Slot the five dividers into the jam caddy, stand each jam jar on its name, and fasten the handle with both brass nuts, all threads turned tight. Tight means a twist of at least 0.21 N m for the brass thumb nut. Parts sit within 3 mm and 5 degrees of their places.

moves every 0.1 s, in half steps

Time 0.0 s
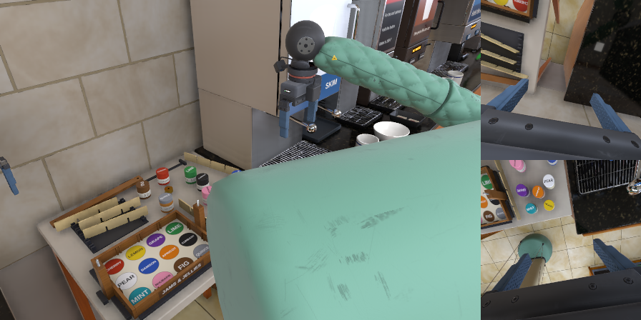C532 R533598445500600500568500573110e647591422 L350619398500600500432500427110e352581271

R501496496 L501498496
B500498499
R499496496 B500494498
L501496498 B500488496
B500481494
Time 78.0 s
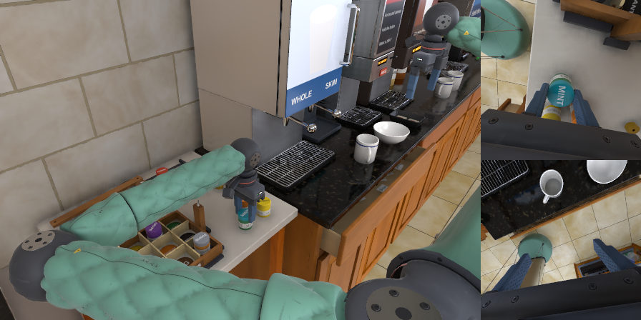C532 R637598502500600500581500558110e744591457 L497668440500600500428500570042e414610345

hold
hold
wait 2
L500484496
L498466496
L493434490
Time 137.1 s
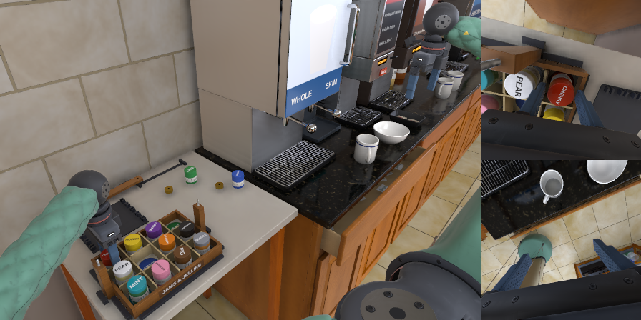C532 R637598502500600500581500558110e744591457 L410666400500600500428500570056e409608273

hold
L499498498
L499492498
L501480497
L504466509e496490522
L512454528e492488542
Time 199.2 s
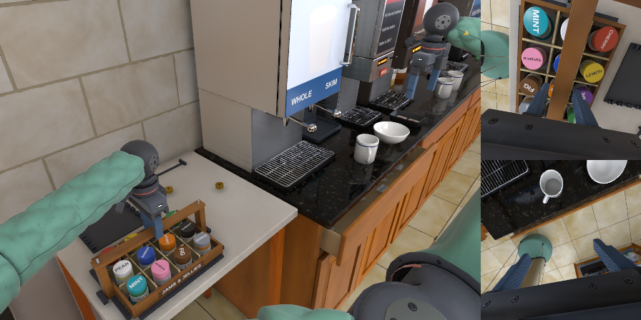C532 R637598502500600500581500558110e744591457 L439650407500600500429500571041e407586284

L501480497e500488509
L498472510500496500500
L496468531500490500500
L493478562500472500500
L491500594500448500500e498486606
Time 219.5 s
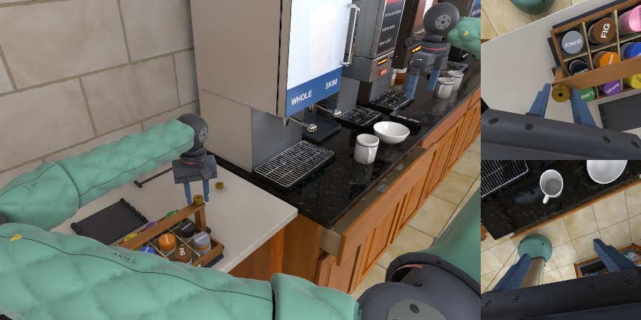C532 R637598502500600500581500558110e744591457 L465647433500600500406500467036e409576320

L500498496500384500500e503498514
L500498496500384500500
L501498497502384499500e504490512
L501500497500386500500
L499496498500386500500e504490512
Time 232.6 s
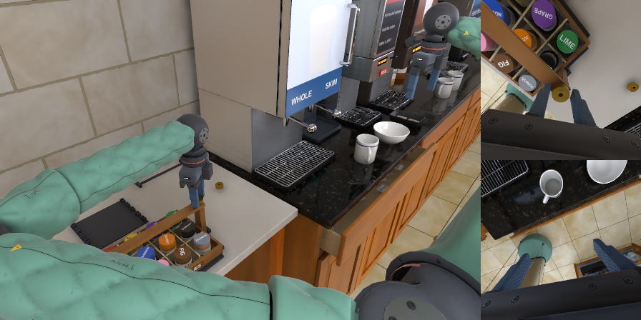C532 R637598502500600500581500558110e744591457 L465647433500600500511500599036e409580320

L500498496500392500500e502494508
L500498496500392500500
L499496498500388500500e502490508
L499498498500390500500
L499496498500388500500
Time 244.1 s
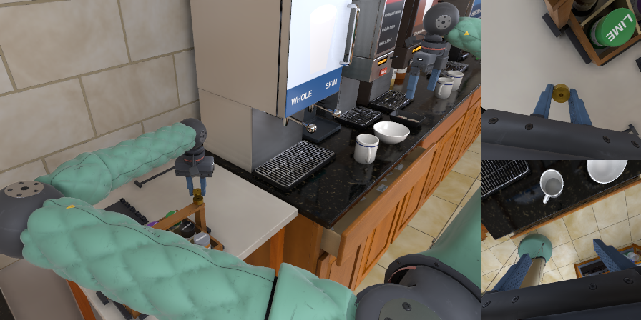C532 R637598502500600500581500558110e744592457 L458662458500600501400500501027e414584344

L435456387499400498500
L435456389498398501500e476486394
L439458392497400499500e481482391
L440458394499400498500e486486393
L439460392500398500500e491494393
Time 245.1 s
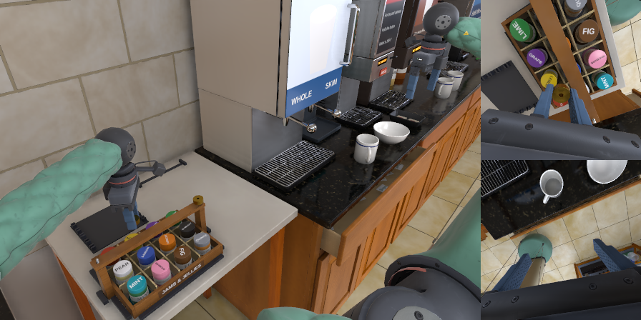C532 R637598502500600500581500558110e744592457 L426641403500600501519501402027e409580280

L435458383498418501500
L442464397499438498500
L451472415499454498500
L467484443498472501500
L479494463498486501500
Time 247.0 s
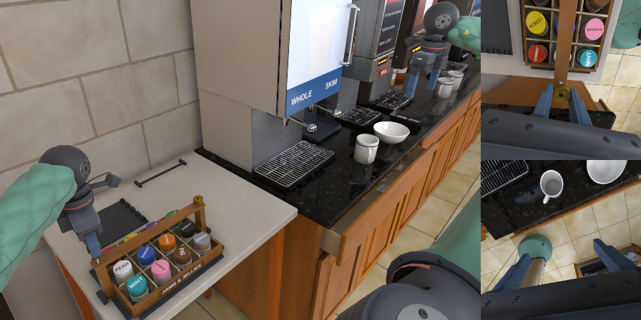C532 R637598502500600500581500558110e744590457 L413640380500600500561500421027e414586254

L501546497
L499532498
L501522497
L501510497
hold
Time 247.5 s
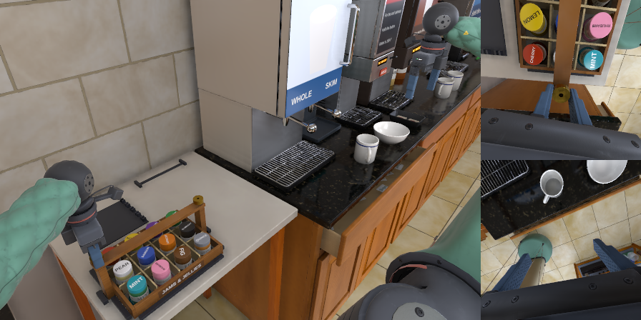C532 R636598502500600500581500558110e744591457 L413647380500600500561500421027e414588254

hold
L502498499500514500500
L502498499500532500500
L504498498500564500500
L504498498500590500500e496494511
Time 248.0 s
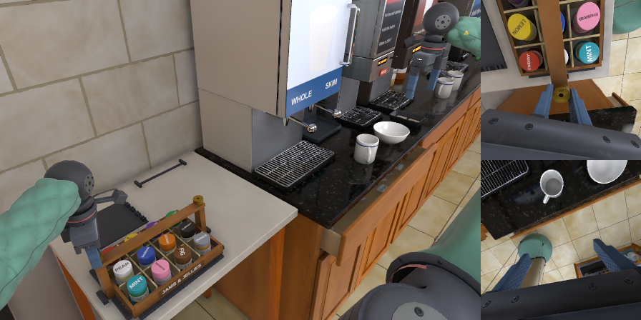C532 R636598502500600500581500558110e744591457 L413647380500600500533500406027e414589254

L504498498500606500500
L504498498500610500500
L504498498500610500500
L503498496500612500500e497496508
L503498496500610500500
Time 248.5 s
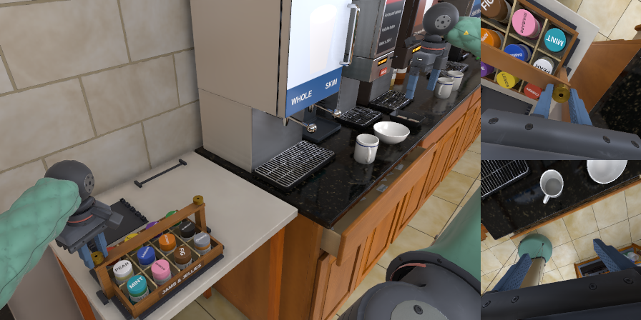C532 R637598502500600500581500558110e744590456 L413647381500600500441500419027e414588254

L503498496500608500500
L503498496500610500500
L503498496500612500500e497494508
L503498496500610500500
L502498495500610500500
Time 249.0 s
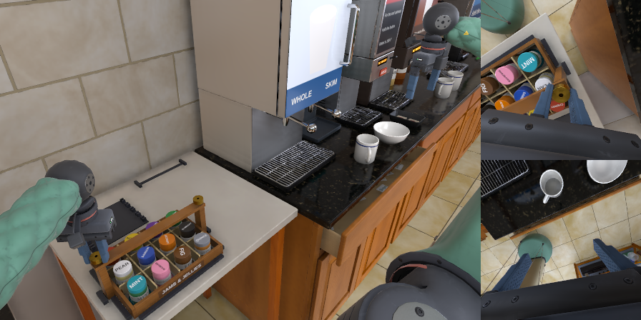C532 R637598502500600500581500558110e744591456 L413647381500600500400500503027e414588254

L502498495500608500500
L500498496500610500500e496498511
L500498496500610500500
L500498496500612500500
L500498496500610500500e497498508
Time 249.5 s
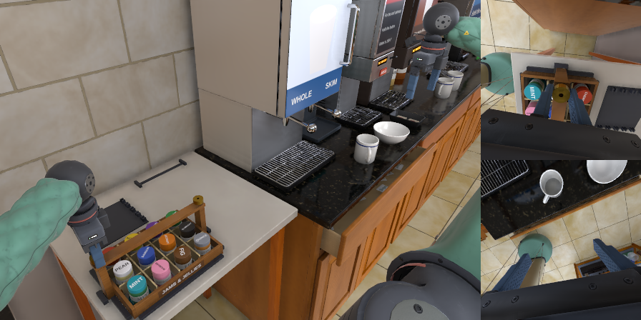C532 R637598502500600500581500558110e744591456 L413647381500600500445500584027e414589254

L500498496500610500500
L498498496500610500500
L498498496500610500500
L498498496501610502500e497492513
L499498498501608502500
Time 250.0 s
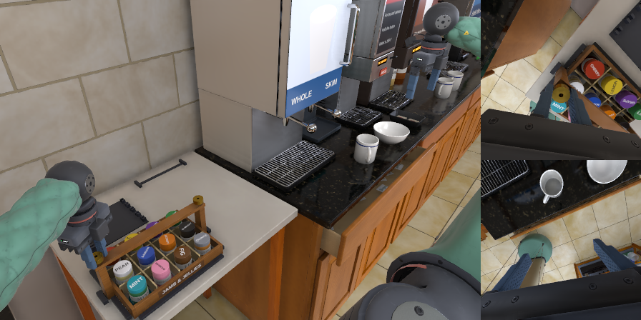C532 R637598502500600500581500558110e744591457 L413647380500600500539500592027e414589254

L499498498500608500500
L499498498500608500500
L499498498500610500500
L499496498500602500500e497494508
L499496498501566502500
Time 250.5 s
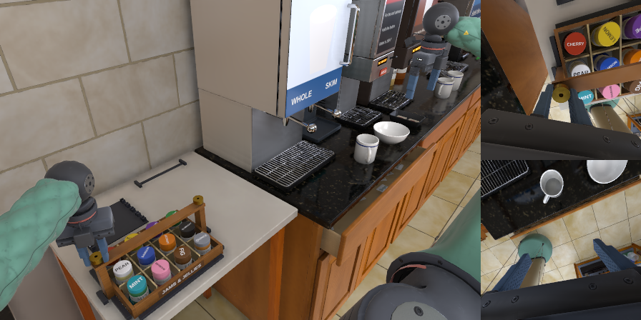C532 R637598502500600500581500558110e744591457 L413647380500600500597500525027e414589254

L500496500501526502500
hold
hold
L500498500500486500510
L500498500500468500508
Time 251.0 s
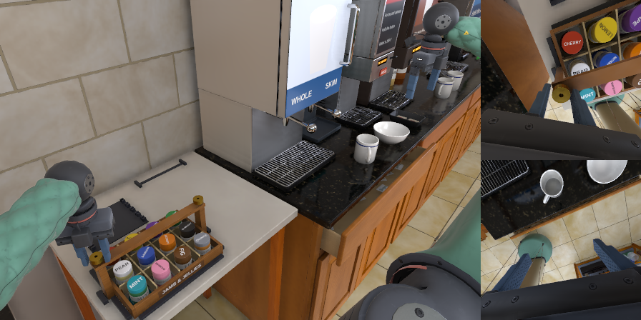C532 R637598502500600500581500558110e744591457 L413647380500600500597500525037e414589254

L502498499501436502500
L501496497501406502500
L501496497500392500500e496496511
L501496497502388499500
L501498497500388500500
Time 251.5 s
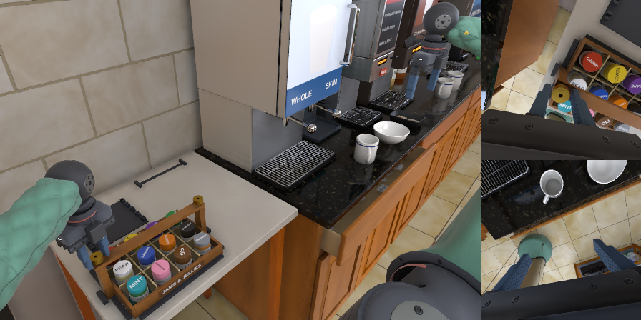C532 R637598502500600500581500558110e744590457 L413647380500600500544500590035e414589254

L501498497500388500500e497494508
L499498498500388500500
L501496497500388500500
L501498497500388500500
L502498499500390500500e496494511
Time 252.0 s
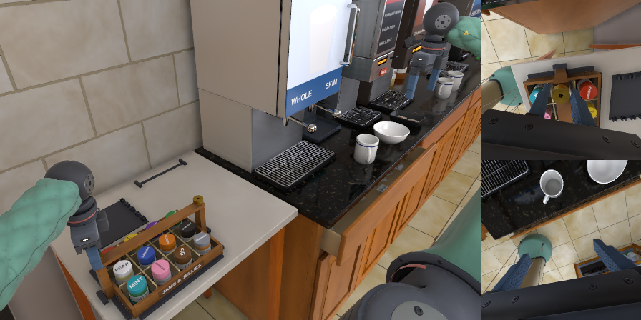C532 R637598502500600500581500558110e744591457 L413647380500600500449500586035e414589254

L501498497500388500500
L501496497500390500500
L501498497500388500500
L502498499500388500500e496494511
L501498497500388500500
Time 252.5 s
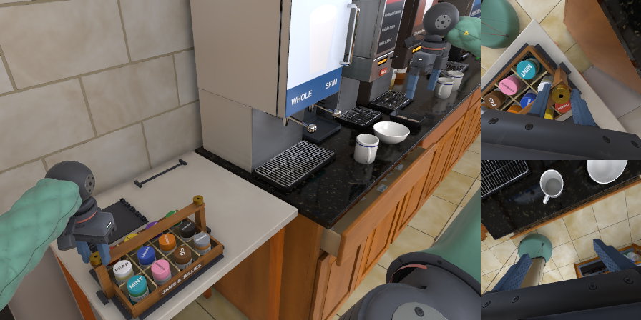C532 R637598502500600500581500558110e744591457 L413647380500600500400500505035e414589254

L501496497500388500500
L501498497500388500500
L500498500500390500500e496494513
L499498498500386500500
L501496497500388500500
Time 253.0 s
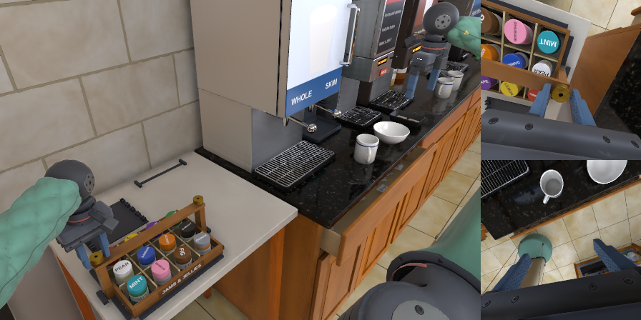C532 R637598502500600500581500558110e744590456 L413647380500600500442500418035e414588254

L503500496500388500500e497498508
L502498499503388501500
L500496500501388502500
L501498497500388500500e496496511
L501498497500388500500
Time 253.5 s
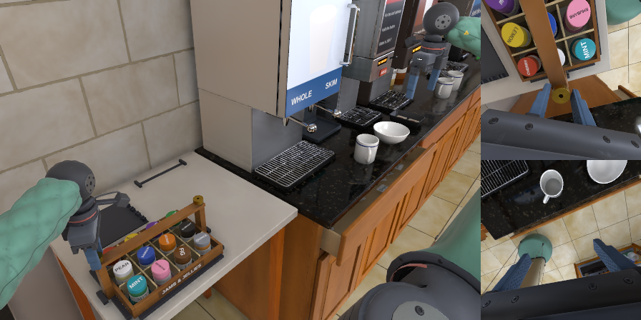C532 R637598502500600500581500558110e744590456 L413647380500600500537500407035e414588254

L501498497502388499500
L501498497502390499500e498498505
L501496497500396500500
L501496497500432500500
L502498499500472500500
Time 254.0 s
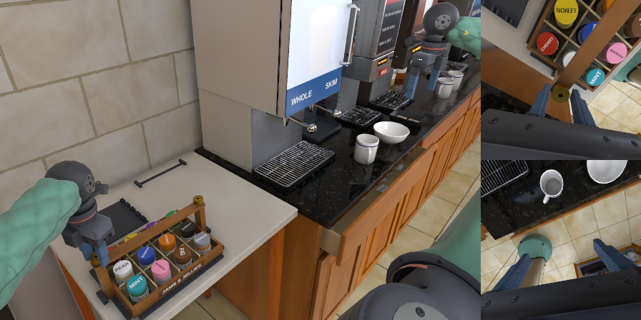C532 R637598502500600500581500558110e744591457 L413647380500600500592500462035e414588254

hold
hold
L501498497500514500464
L501498497500532500500
L501498497500564500500
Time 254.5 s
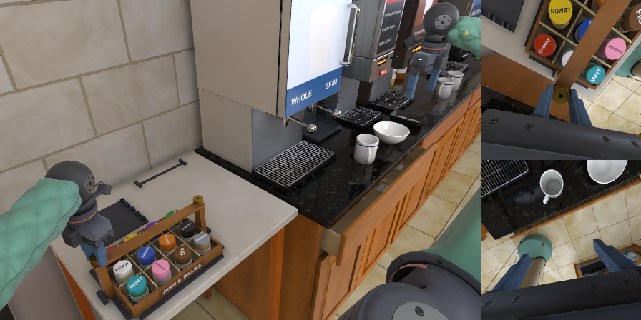C532 R637598502500600500581500558110e744591457 L413647380500600500586500448027e414588254

L501498497500594500500e497492508
L501496497500608500500
L501496497500612500500
L499496498500610500500
L499496498500612500500e496498506
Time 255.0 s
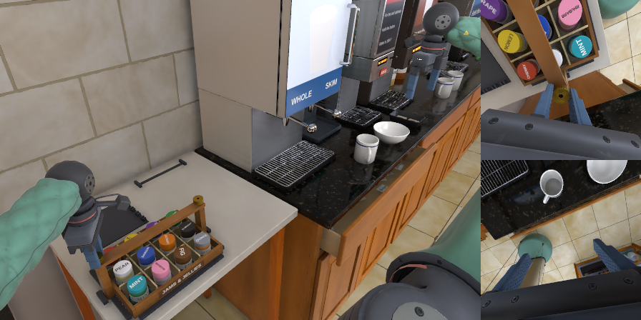C532 R637598502500600500581500558110e744591457 L413647380500600500506500400027e414588254

L499496498500610500500
L501496497500610500500
L501496497500610500500e496498511
L501496497500614500500
L501496497500614500500
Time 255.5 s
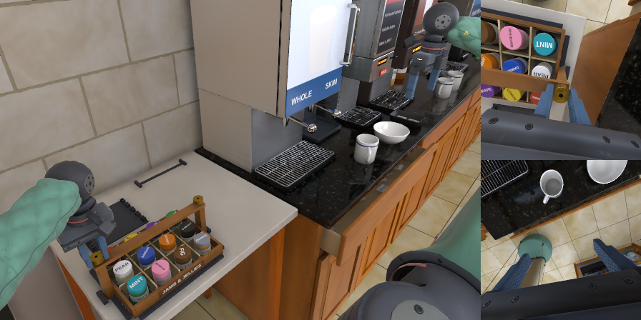C532 R637598502500600500581500558110e744590456 L413647380500600500420500440026e414588254

L501496497500612500500e496498511
L501496497500610500500
L501496497500612500500
L501496497500614500500e497494508
L501496497500612500500
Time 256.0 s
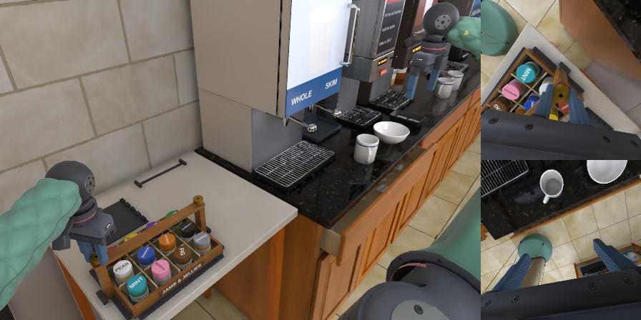C532 R637598502500600500581500558110e744590456 L413647380500600500406500535026e414588254

L501496497500610500500
L501496497500610500500
L501496497500612500500e496498511
L501496497500612500500
L499496498500614500500
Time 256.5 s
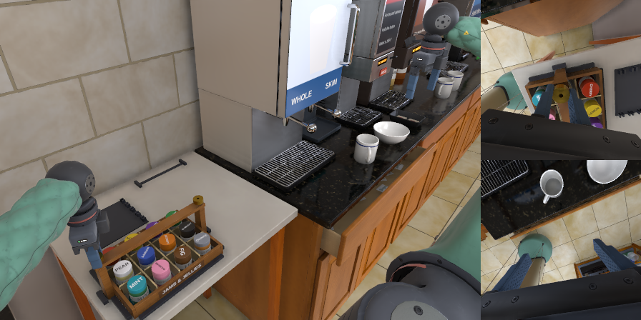C532 R637598502500600500581500558110e744591457 L413647380500600500478500597026e414589254

L499496498500614500500e496498511
L499496498500612500500
L499496498500612500500
L499496498500612500500e497494508
L499496498500612500500
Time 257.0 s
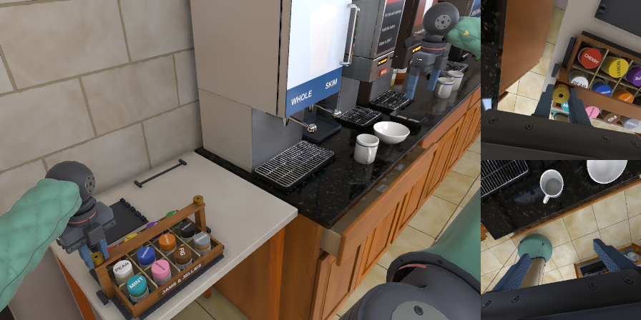C532 R637598502500600500581500558110e744591457 L413647380500600500570500571026e414589254

L499496498500612500500
L501496497500604500500
L501496497500568500500
hold
hold
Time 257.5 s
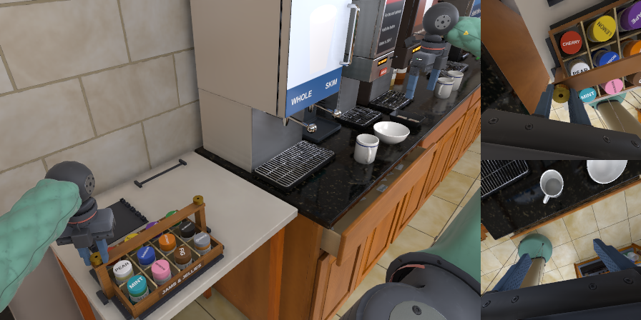C532 R637598502500600500581500558110e744591457 L413647380500600500598500520026e414590254

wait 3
L501494497
hold
hold
L501494497500486500510
L501494497500468500500
L501494497500436500500e497490508
L501494497500408500500
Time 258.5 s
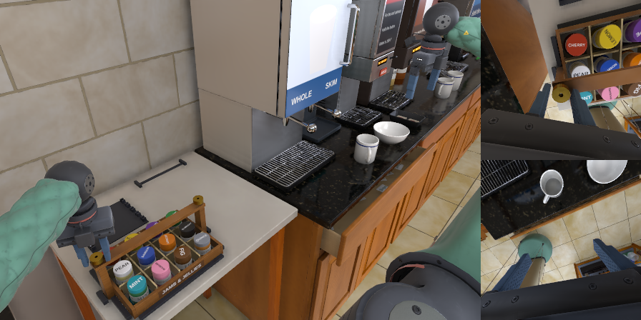C532 R637598502500600500581500558110e744591457 L413647380500600500591500542036e414589253

L500496500500392500500
L502498499500390500500
L501498497500390500500e496498511
L501498497500388500500
L501498497500386500500
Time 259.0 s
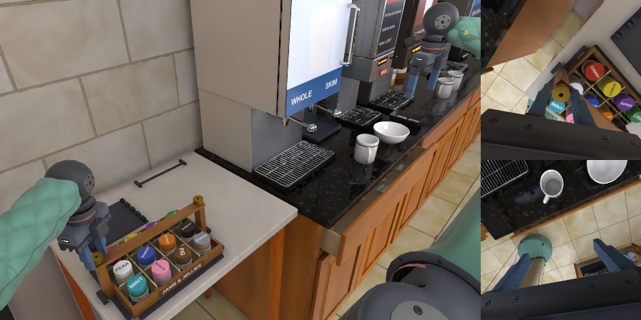C532 R636598502500600500581500558110e744590457 L413647380500600500516500599036e414589254

L501498497500390500500e496496511
L501498497500390500500
L500498500500390500500
L501500497500388500500e497496508
L501496497500388500500
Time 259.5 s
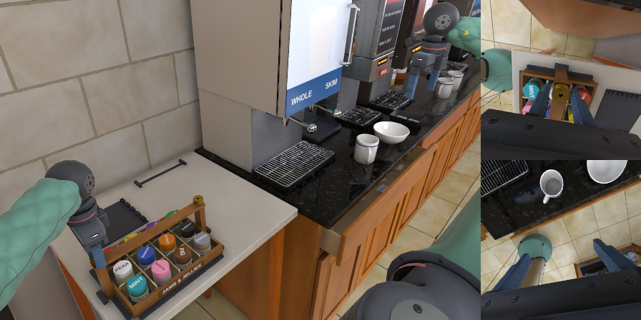C532 R637598502500600500581500558110e744590456 L413647380500600500426500567036e414589254

L501496497500390500500
L502498499500388500500e496494511
L501498497500388500500
L501496497500386500500
L501498497500390500500
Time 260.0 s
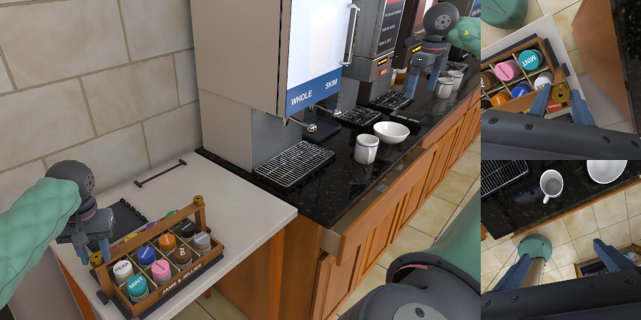C532 R637598502500600500581500558110e744591457 L413647380500600500403500475036e414588254

L502498499500388500500e496496506
L502498499500386500500
L499496498501388502500
L501498497500386500500e497494508
L501496497502388499500
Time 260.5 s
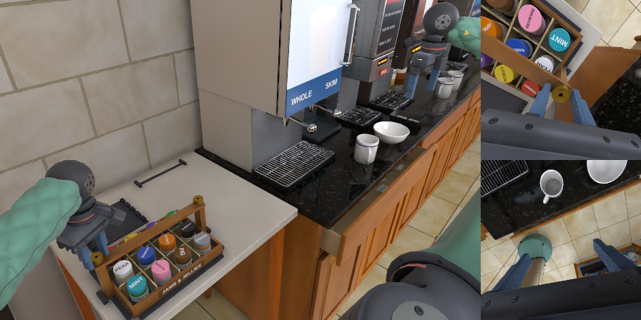C532 R637598502500600500581500558110e744591457 L413647380500600500469500405036e414588254

L501496497502388499500
L501498497500390500500
L501498497500388500500e497494508
L500498500500388500500
L502498499500388500500
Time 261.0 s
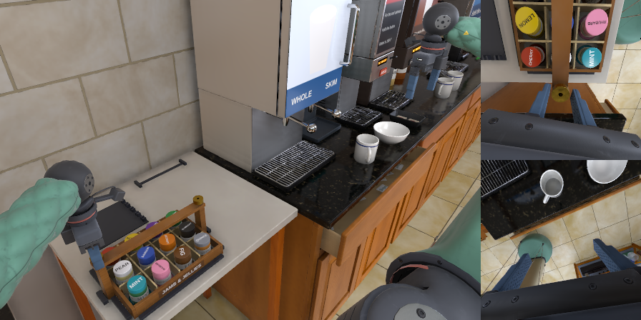C532 R637598502500600500581500558110e744591457 L413647380500600500563500422036e414588254

L501498497500396500500
L501498497500434500500
L501498497500474500500
hold
hold
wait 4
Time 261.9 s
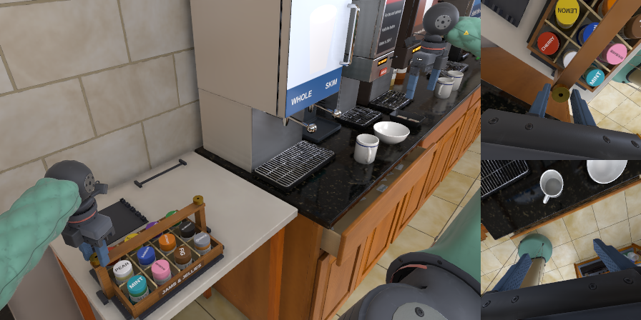C532 R637598502500600500581500558110e744591457 L413647380500600500592500461036e414588254

hold
L501498497500512500464
L501498497500532500500e496494511
L499498498500564500500
L500498500501592502500
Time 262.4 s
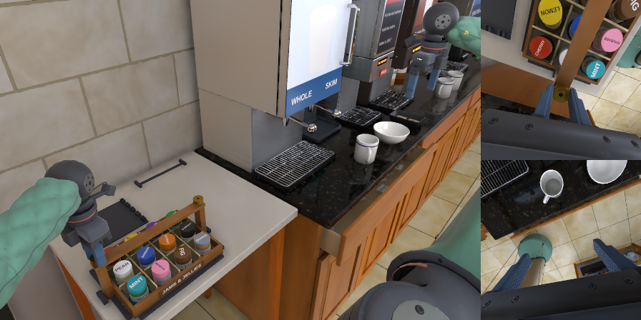C532 R637598502500600500581500558110e744590456 L413647380500600500575500434026e414588254

L502498499501606502500e497498508
L502498499500612500500
L502498499500614500500
L501498497500614500500e497496508
L501498497500610500500
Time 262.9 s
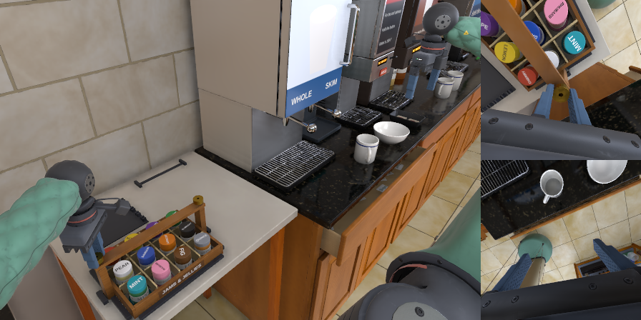C532 R637598502500600500581500558110e744591457 L413647380500600500486500401026e414588254

L501498497500612500500
L501498497500610500500
L501498497500614500500e496498511
L501498497500612500500
L501498497500610500500
